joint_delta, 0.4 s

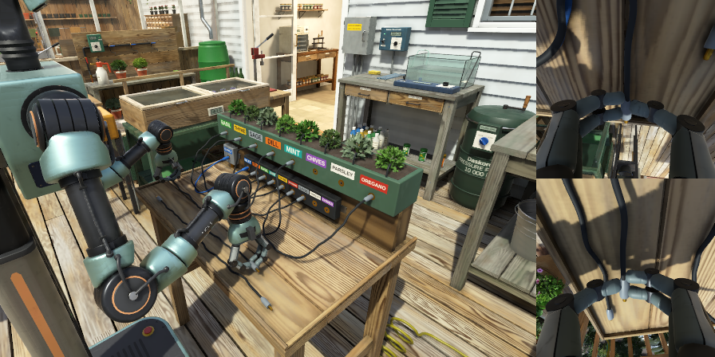R joints -9 29 123 18 -110 14, 369 -370 27, 5 -20 -98, 100 -4 6, 5, tips 0 -13 130, 12 8 130, -12 10 131. L joints 0 -7 117 -19 -112 -9, 415 259 28, 8 19 -98, -100 2 -7, 5, tips 0 13 129, 12 -9 130, -12 -10 131. Torso joints 708. Base. Camera 6 -895 629, 56 69 -47, 77 -64 -3

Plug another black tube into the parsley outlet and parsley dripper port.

R509505520510472509495t500524481i500481486m500477485 L503490524490483488495t500482488i500514491m500517490 B500500500
